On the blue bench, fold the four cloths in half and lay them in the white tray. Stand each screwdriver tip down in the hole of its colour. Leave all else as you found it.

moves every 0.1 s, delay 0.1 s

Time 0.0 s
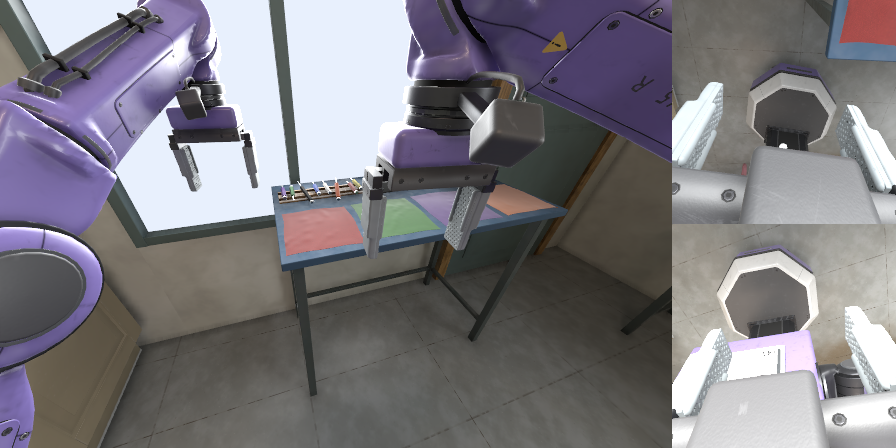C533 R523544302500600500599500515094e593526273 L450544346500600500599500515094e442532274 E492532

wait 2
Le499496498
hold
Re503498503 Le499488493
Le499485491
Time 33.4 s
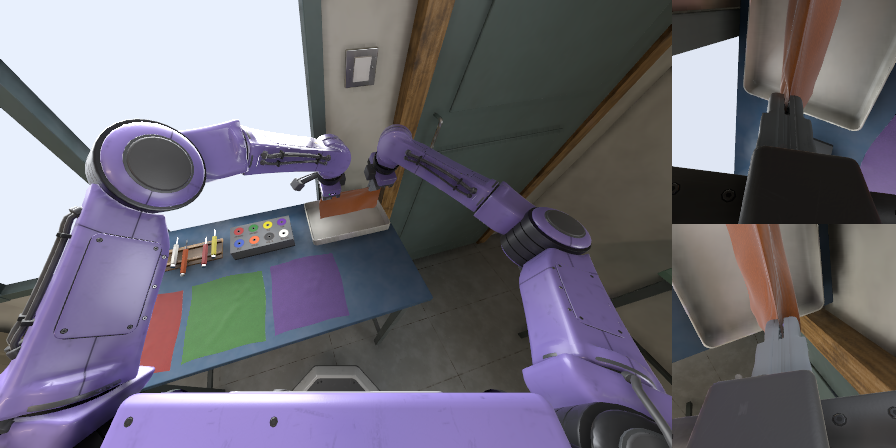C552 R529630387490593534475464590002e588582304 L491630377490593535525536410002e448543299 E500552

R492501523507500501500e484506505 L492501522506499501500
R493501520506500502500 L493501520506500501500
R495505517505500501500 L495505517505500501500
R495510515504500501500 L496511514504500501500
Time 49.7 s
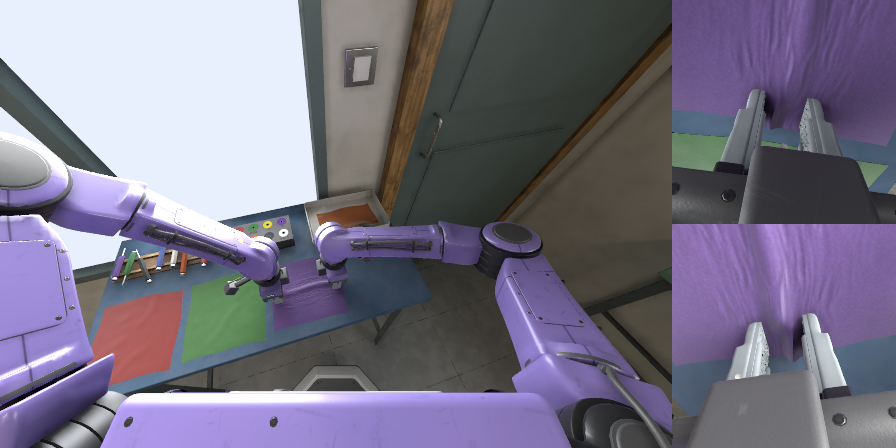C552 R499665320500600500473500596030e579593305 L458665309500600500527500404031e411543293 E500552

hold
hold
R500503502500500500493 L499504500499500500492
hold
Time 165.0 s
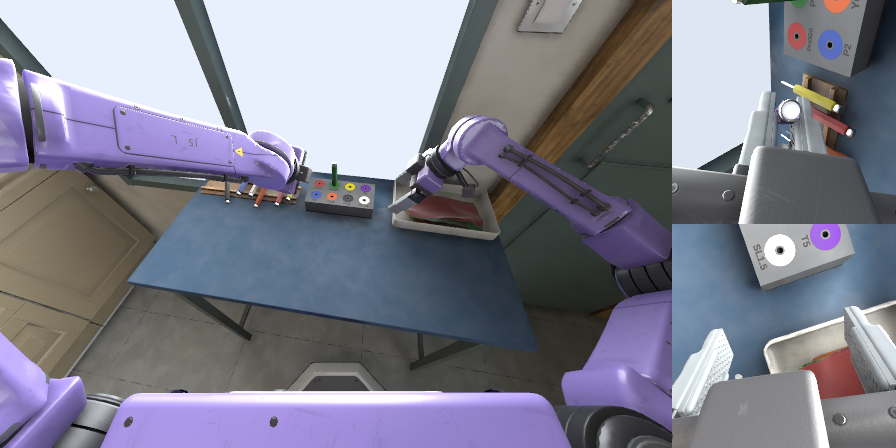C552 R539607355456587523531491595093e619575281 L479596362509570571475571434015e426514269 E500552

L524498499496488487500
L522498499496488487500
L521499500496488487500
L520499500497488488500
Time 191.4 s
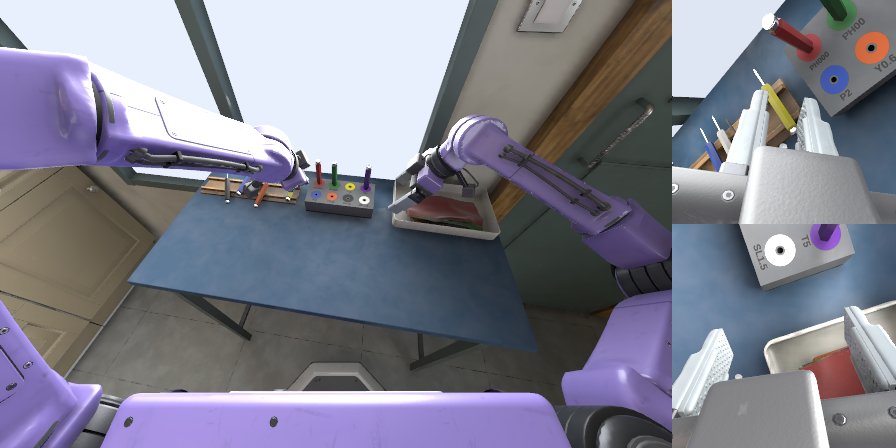C552 R539607355456587523531491595093e619575281 L476600366509574567541558430026e441511268 E500552

L495504501504514514500e503500501
L496504501504514514500
L496504502504514514500
L495505502504515514500
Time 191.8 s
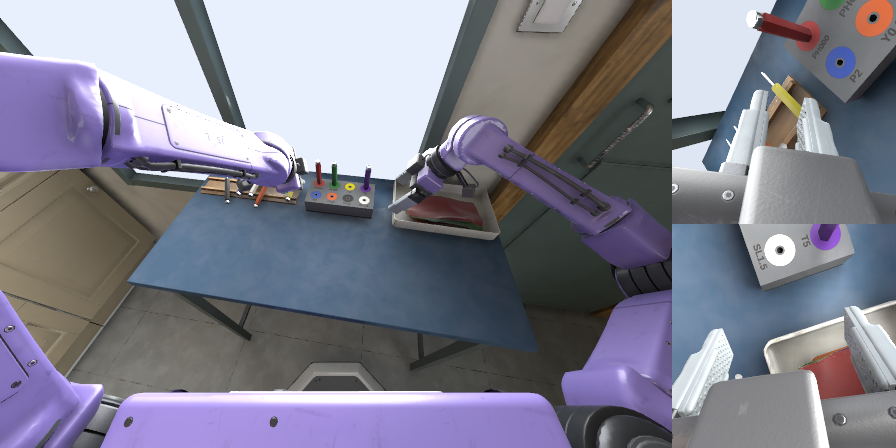C552 R539607355456587523531491595093e619575281 L474601367508572568518567428026e441511268 E500552

L495504502503515514500
L495504501503515514500e504501501
L495505501503514514500e500502503
L495506501504514514500e495502505
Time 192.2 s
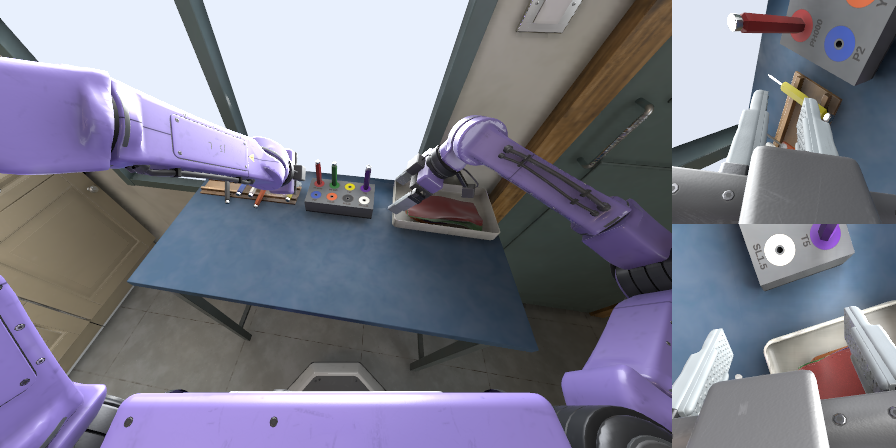C552 R539607355456587523531491595093e619575281 L473603368509571570492570429026e443512268 E500552

L496505502504514514500e490503506
L496505502504514514500
L496505502504514514500
L496505501504515514500
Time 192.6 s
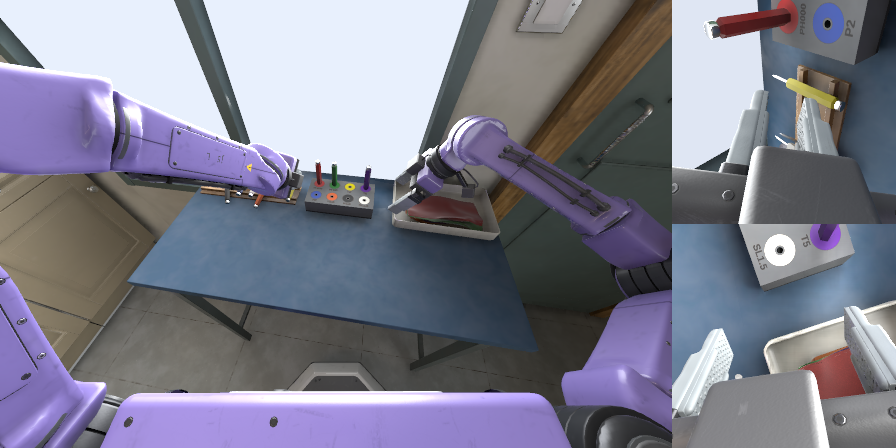C552 R539607355456587523531491595093e619575281 L471605368509569571468570436026e441512270 E500552

L496505501504515514500
L495505502504515514500
L495506502504514514500
L495506502504514514500
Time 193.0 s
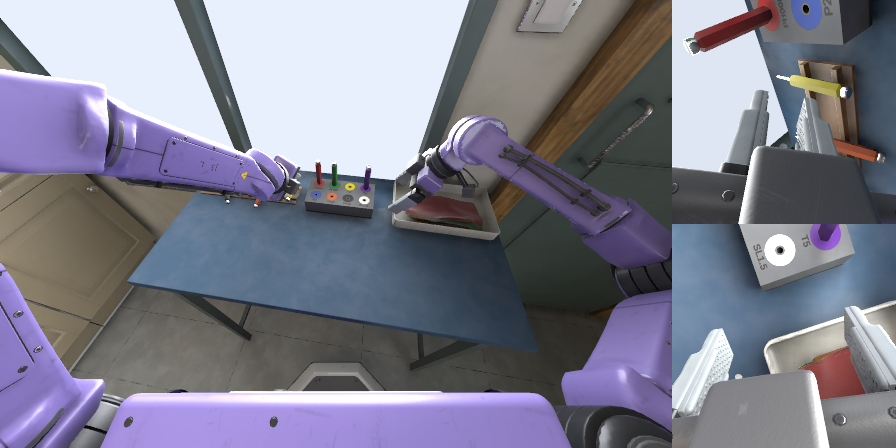C552 R539607355456587523531491595093e619575281 L470607369510568573445565447026e437514272 E500552

L496506501503514514500
L496506501503514514500
L496506502504514514500
L495506503504514515500
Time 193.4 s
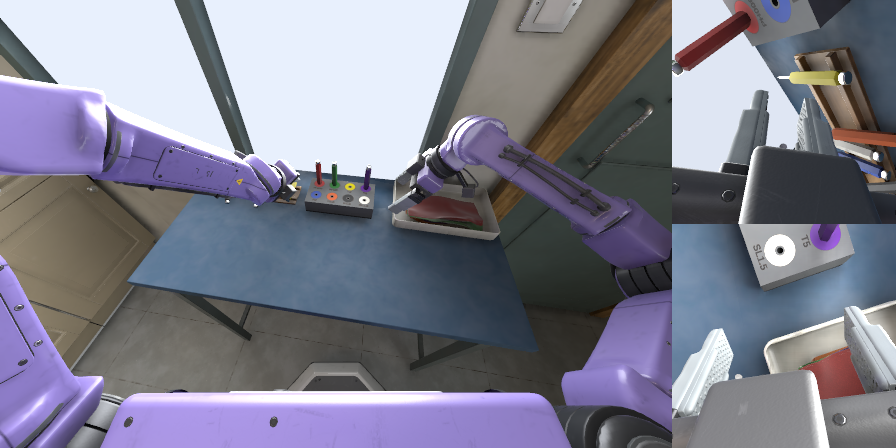C552 R539607355456587523531491595093e619575281 L468609369511567574427556461026e435515274 E500552

L495507504504513515500
L496507505504513515500
L497507506504513515500
L497507507504513515500
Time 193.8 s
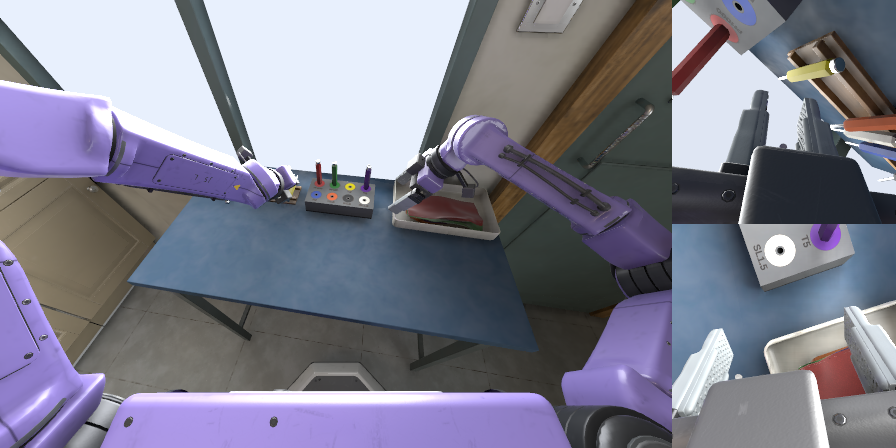C552 R539607355456587523531491595093e619575281 L467612370511565575412542477026e434516276 E500552

L496508507504513515500
L497508507505513515500
L497508508505513515500
L497508509504513515497
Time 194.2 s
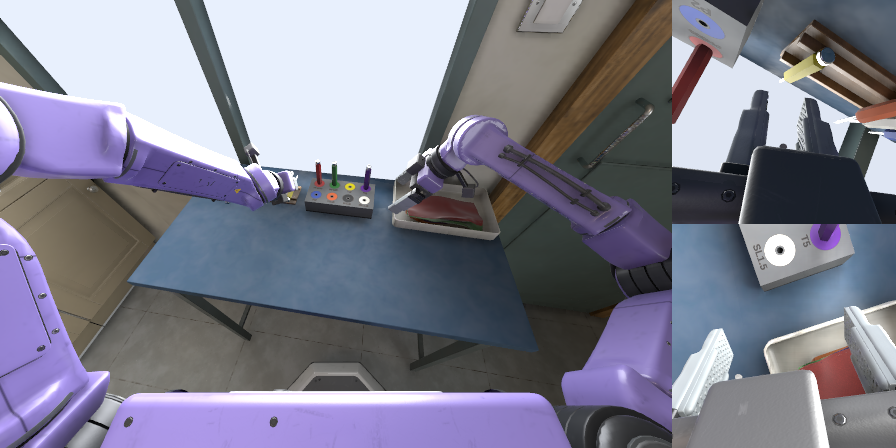C552 R539607355456587523531491595093e619575281 L465614373512564576403525494026e434519279 E500552

L497507509504512515500
L498507507503511513500e497507508
L498506506503509510500e493507507
L499505504502506507500e491506506
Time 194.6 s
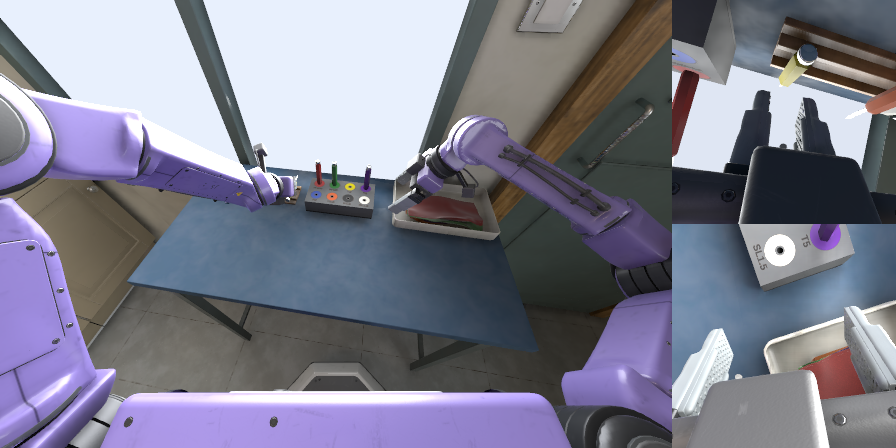C552 R539607355456587523531491595093e619575281 L464617376512562577401507509023e434521282 E500552

L499503502502504504500
L500500501501502502500
L500500500
hold
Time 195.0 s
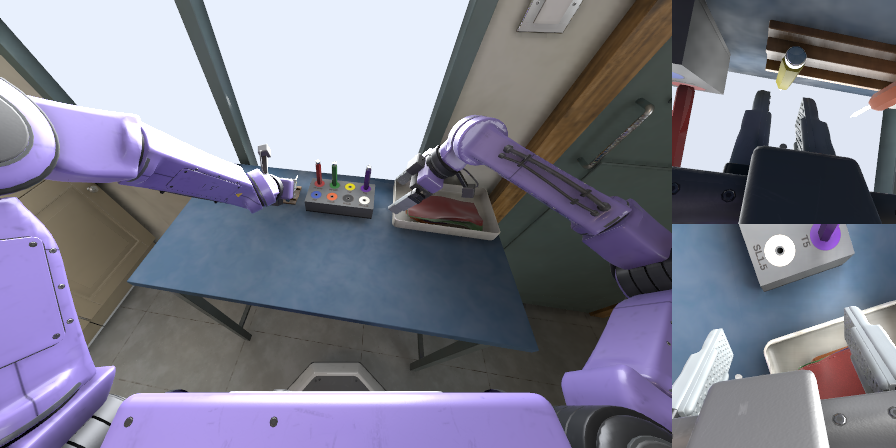C552 R539607355456587523531491595093e619575281 L464618377512561578401500516023e432523283 E500552

hold
L500502501
L500505502
L501508503
L501510503
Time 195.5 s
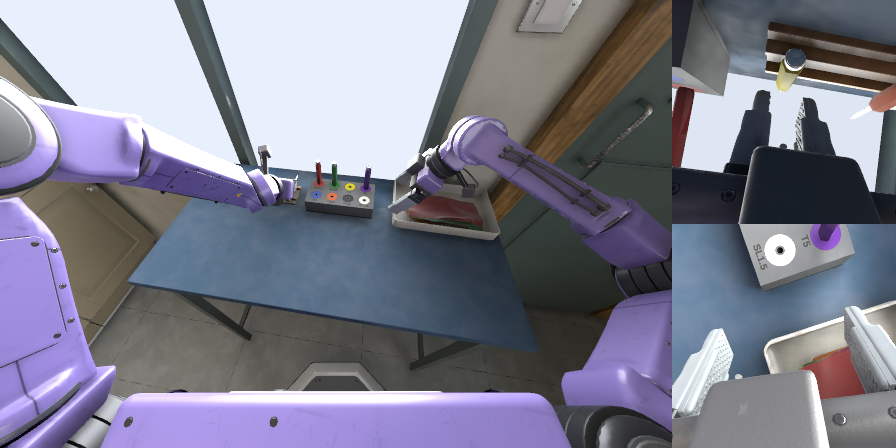C552 R539607355456587523531491595093e619575281 L464619378513562578401500516023e432523284 E500552

L501511503
L500511502
L500510502
L500510502
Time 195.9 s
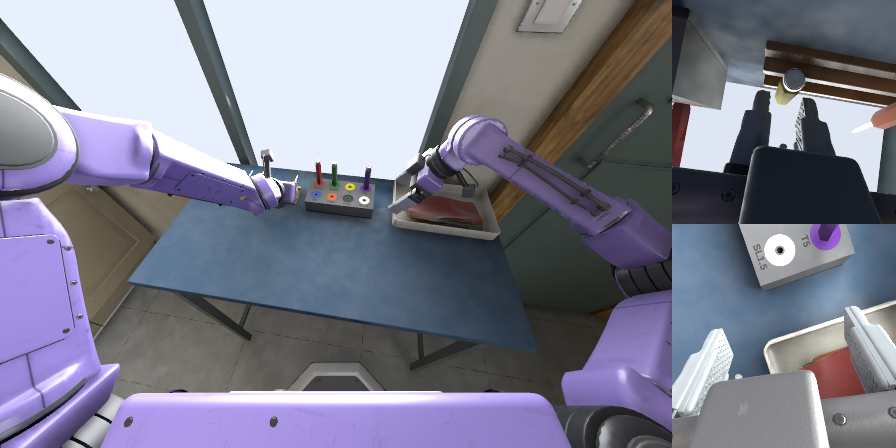C552 R539607355456587523531491595093e619575281 L464623379513561578401500516023e431526287 E500552

L500508502
L500507501
L500505500
L500504500
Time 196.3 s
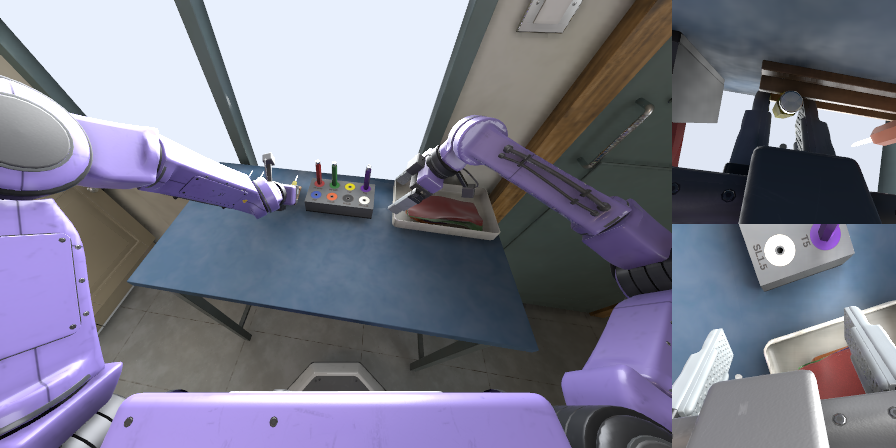C552 R539607355456587523531491595093e619575281 L464626379512562578401500516023e430529289 E500552

hold
hold
hold
L500500500500500500477
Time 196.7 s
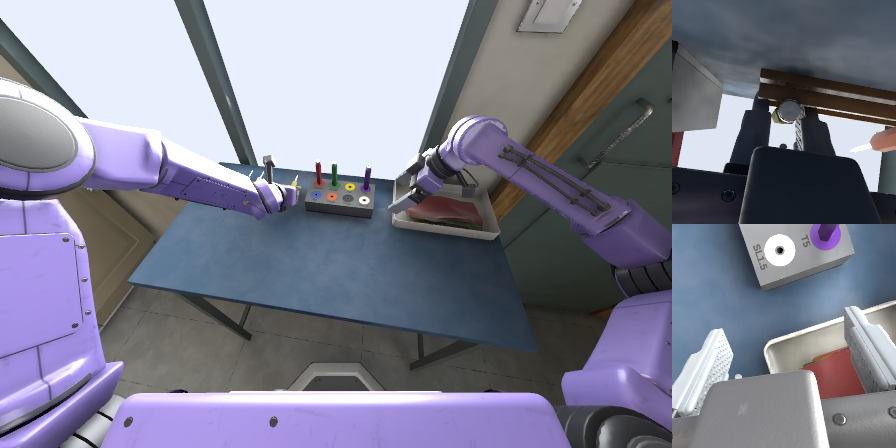C552 R539607355456587523531491595093e619575281 L464627379513561578401500516023e430529289 E500552

hold
hold
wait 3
L500495500500499499500
L500489499499498498500
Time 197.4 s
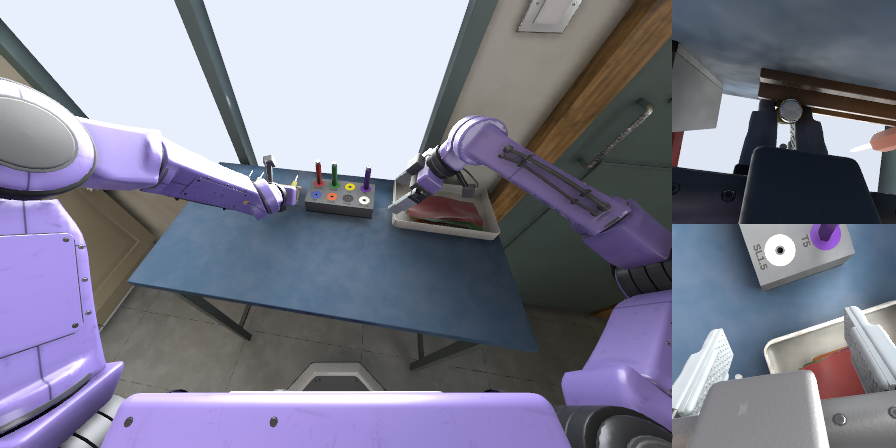C552 R539607355456587523531491595093e619575281 L464627379512561578401500516015e430529289 E500552

L500481500499496496500
L500478499498495494500
L500478500498492491500
L500481500497490489500
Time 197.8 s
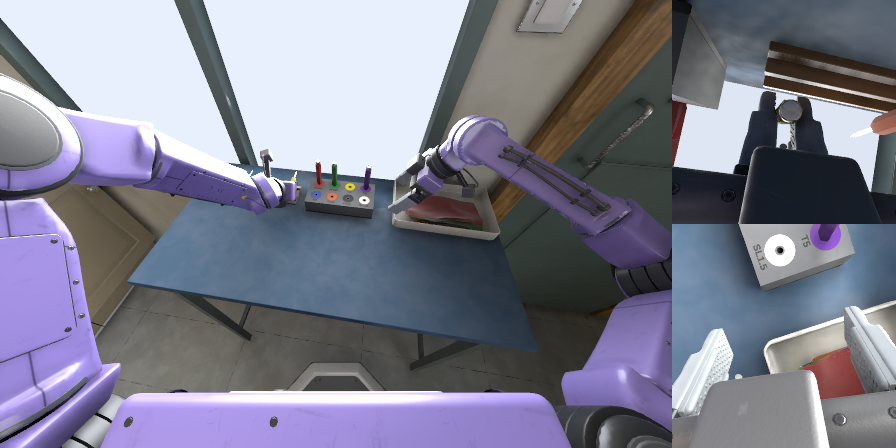C552 R539607355456587523531491595093e619575281 L465622379512562578401505512015e431526286 E500552

L501484500497488487500
L503486499496487486500
L504488498496487485500
L505488497496486485500
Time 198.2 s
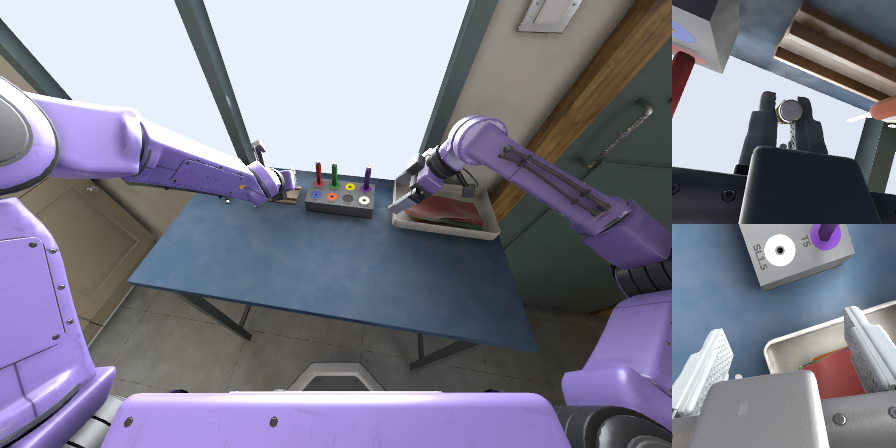C552 R539607355456587523531491595093e619575281 L465616379511563577402520498015e433522283 E500552

L506489497496486485500
L507490497496486485500
L507491497496487485500
L508491496496487485500
